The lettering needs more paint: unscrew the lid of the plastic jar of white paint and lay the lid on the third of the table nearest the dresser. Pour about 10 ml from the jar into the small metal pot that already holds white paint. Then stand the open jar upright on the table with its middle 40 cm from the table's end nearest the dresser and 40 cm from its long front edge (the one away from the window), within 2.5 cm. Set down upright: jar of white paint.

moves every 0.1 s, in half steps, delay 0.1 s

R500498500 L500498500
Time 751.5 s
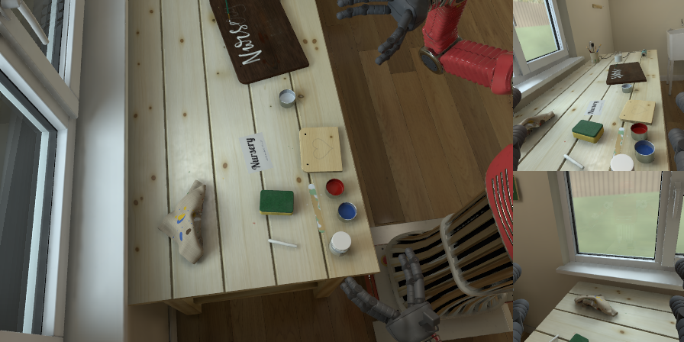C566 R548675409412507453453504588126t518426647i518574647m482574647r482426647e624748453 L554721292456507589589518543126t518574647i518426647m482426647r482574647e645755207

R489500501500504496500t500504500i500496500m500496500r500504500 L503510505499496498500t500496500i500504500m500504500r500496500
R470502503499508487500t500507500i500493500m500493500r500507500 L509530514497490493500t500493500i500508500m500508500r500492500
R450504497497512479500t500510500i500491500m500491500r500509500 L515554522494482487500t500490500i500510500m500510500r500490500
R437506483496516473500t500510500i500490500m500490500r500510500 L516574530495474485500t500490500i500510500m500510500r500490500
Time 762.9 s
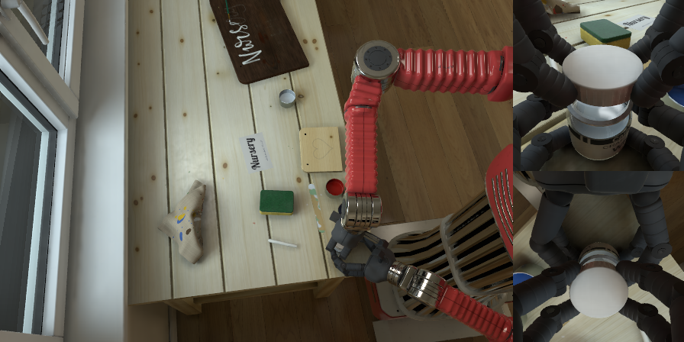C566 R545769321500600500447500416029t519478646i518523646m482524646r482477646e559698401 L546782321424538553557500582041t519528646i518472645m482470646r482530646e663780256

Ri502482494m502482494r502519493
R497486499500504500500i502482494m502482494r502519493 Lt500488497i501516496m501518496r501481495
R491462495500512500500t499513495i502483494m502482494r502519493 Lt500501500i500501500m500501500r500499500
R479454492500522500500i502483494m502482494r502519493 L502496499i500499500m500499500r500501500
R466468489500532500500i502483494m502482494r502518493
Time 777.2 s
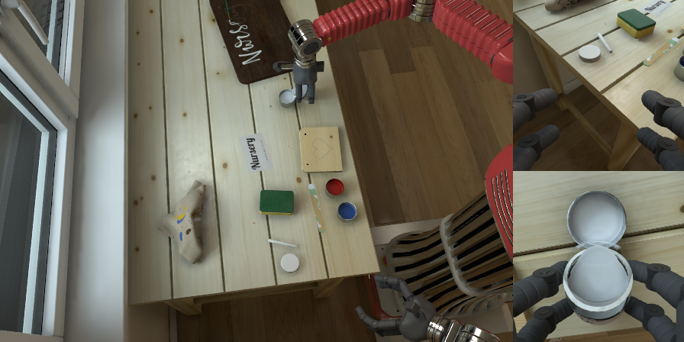C566 R527775440507600499503501600042t519471646i518529646m482529646r482471646e601705463 L559762284431554548557500582072t519544647i518457646m482456647r482544647e663770225

R502480499502500528500
R500478500503502534500
R499476498502500537500
R495474494500498538500
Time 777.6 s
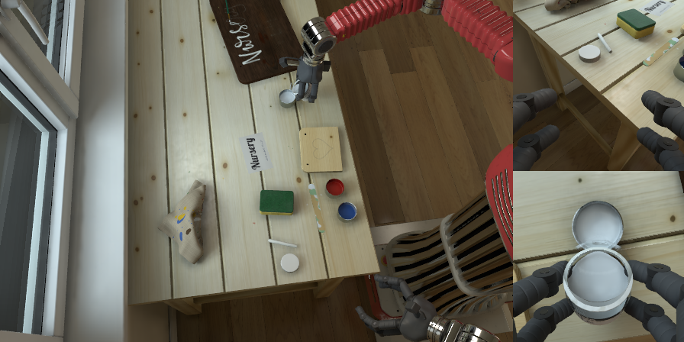C566 R526772440488599501504500600042t519471646i518529646m482529646r482471646e609702468 L559762284431554548557500582072t519544647i518457646m482456647r482544647e663770225

R470480474498496534500
R441488453499492531500
R421494439497490528500
R417496435496488524500
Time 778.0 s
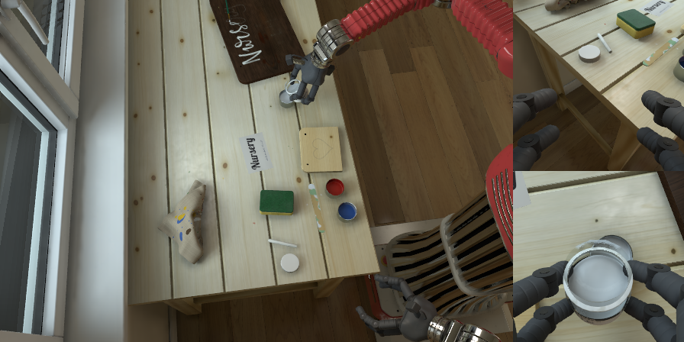C566 R519768435464593499500501600042t519471646i518529646m482529646r482471646e614701470 L559762284431554548557500582072t519544647i518457646m482456647r482544647e663770225

R418496437498488523500e446522470
R414496434498488525500e445522466
R414496434498490525500
R415498436498490523500
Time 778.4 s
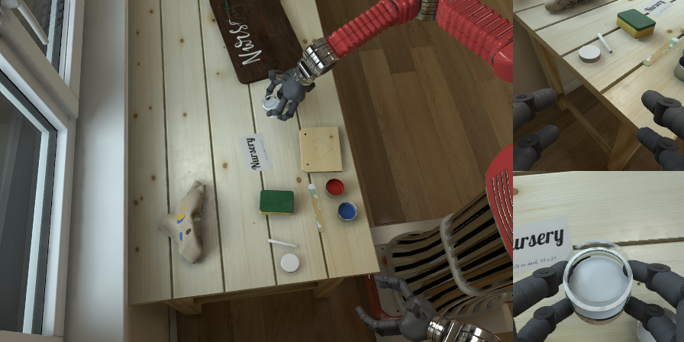C566 R500768421448585494491502600042t519471646i518529646m482529646r482471646e602706463 L559762284431554548557500582072t519544647i518457646m482456647r482544647e664770225

R416498438498488523500
R415496436498488525500
R415496436498488525500
R418500437498490523500
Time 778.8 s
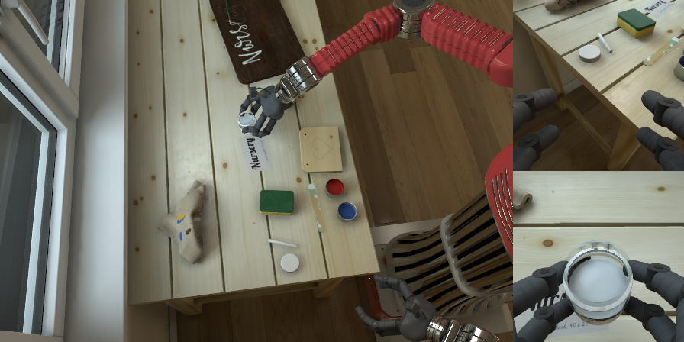C566 R482768407436576487483502599041t519471646i518529646m482529646r482471646e591712454 L559762284431554548557500582072t519544647i518457646m482456647r482544647e664770225

R422516441497492521500
R433536450499494516500
R454550466500496509500
R476554480
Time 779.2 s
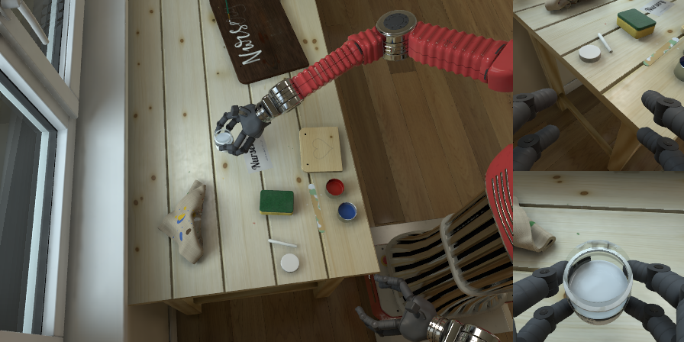C566 R465771394427566482476501597041t519472646i518529646m482529646r482471646e581719441 L559762284431554548557500582072t519544647i518457646m482456647r482544647e664770225

R490544493
R497532499501500502500
R501520502
hold
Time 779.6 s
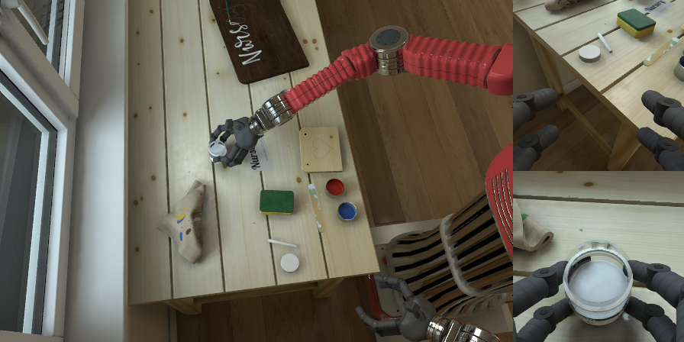C566 R461781392426564481475500597041t519472646i518529646m482529646r482471646e578724435 L559762284431554548557500582072t519544647i518457646m482456647r482544647e664770225

hold
hold
hold
Rt499513497i500481495m500480494
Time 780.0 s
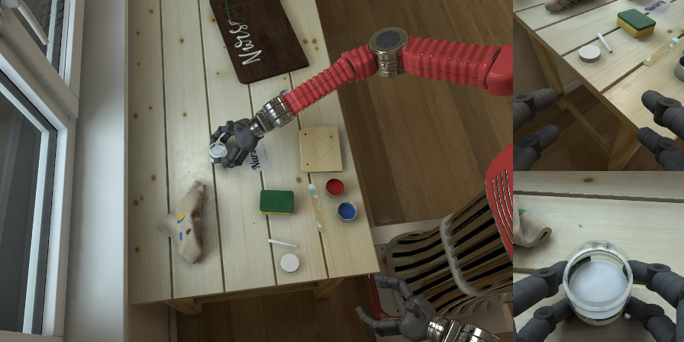C566 R461783392426564481475500597041t519471646i518529646m482529646r482471646e578725435 L559762284431554548557500582072t519544647i518457646m482456647r482544647e664770225

Rt499505499i500490498m500489497r500511498
R503498501t499492501i500506501m500505500r500495500
Rt500484500i500516500m500515500r500485500
Rt500484500i500518500m500517500r500484500
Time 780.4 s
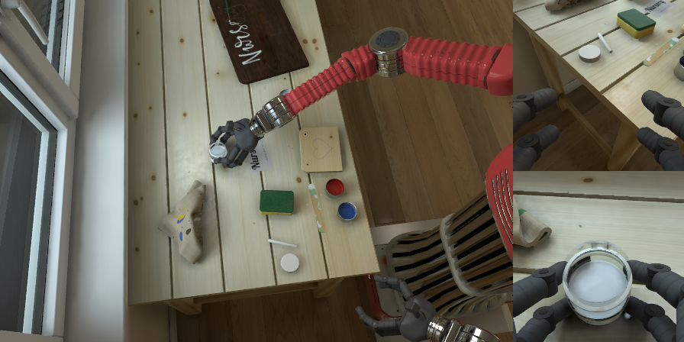C566 R461782392426564481476500597043t519470646i518529646m482530646r482470646e579725435 L559762284431554548557500582072t519544647i518457646m482456647r482544647e664770225

Ri500513500
Rt500497500i500505500m500509500r500495500
R504492500m500503500r500499500
R517474503i500499500e508486523
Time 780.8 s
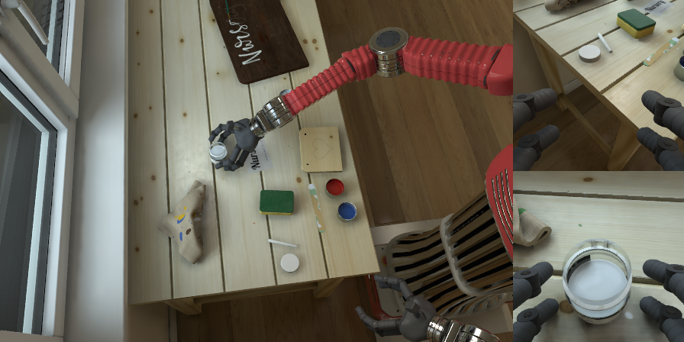C566 R462783392426564481476500597076t519454646i518546646m482546647r482454647e579725435 L559762284431554548557500582072t519544647i518457646m482456647r482544647e664770225

R530454508m500498500e521476541
R544428515
R553412515
R554402512m500499500
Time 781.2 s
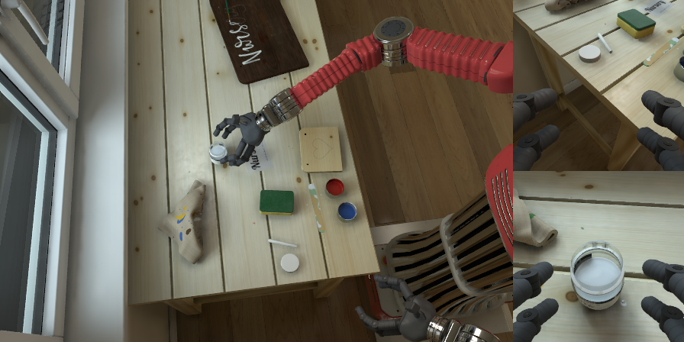C566 R467774393426564481476500597076t519454646i518546646m482547647r482454647e582720442 L559762284431554548557500582072t519544647i518457646m482456647r482544647e664770225

R549404510
R537422509
R525446506
R514470502
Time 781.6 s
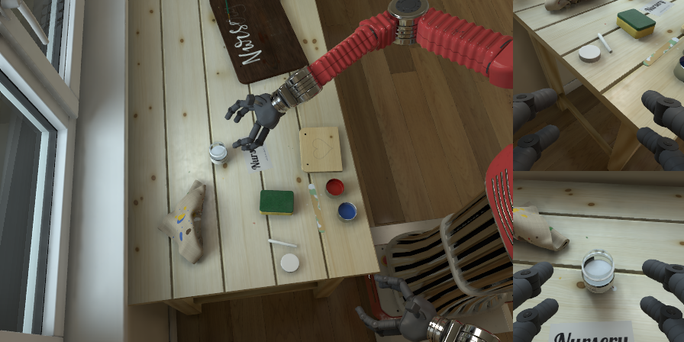C566 R477756396425564481476500597075t519454646i518545646m482546647r482454647e589713452 L559762284431554548557500582072t519544647i518457646m482456647r482544647e664770225

hold
hold
hold
hold
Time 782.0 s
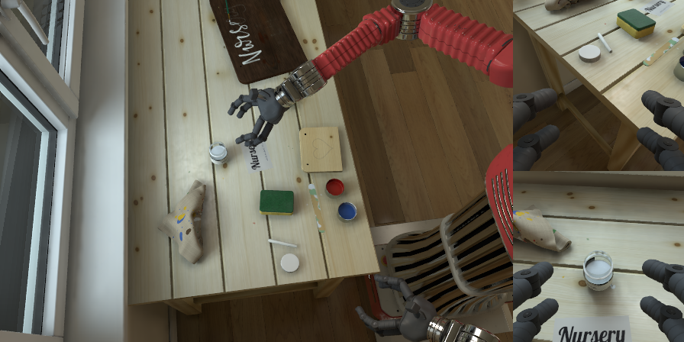C566 R479752396426564481476500597075t519454646i518545646m482546647r482454647e590711454 L559762284431554548557500582072t519544647i518457646m482456647r482544647e664770225

hold
hold
hold
hold
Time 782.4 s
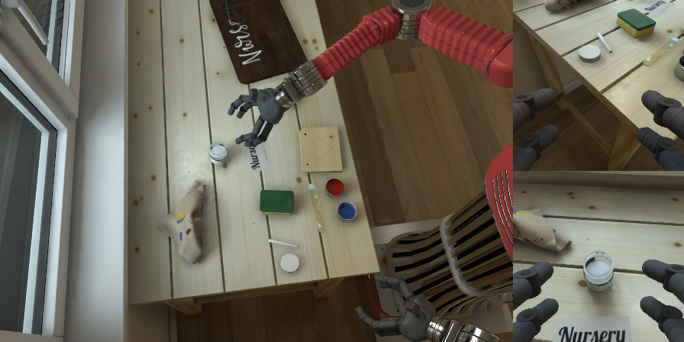C566 R479752396426564481476500597075t519454646i518545646m482546647r482454647e590711454 L559762284431554548557500582072t519544647i518457646m482456647r482544647e664770225

hold
hold
hold
hold
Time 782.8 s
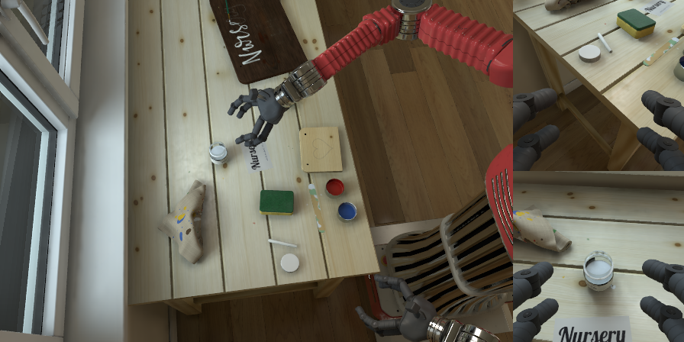C566 R479752396426564481476500597075t519454646i518545646m482546647r482454647e590711454 L559762284431554548557500582072t519544647i518457646m482456647r482544647e664770225

hold
hold
hold
hold
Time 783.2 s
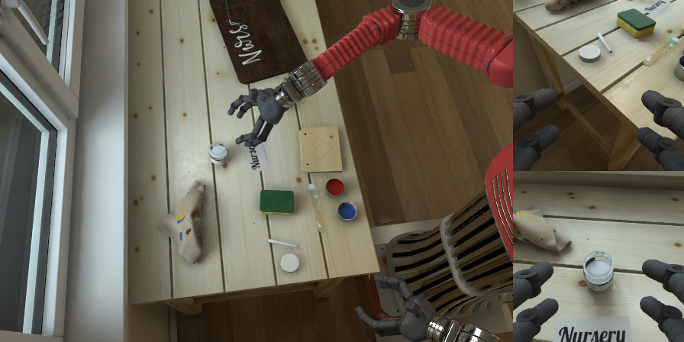C566 R479752396426564481476500597075t519454646i518545646m482546647r482454647e590711454 L559762284431554548557500582072t519544647i518457646m482456647r482544647e664770225

done
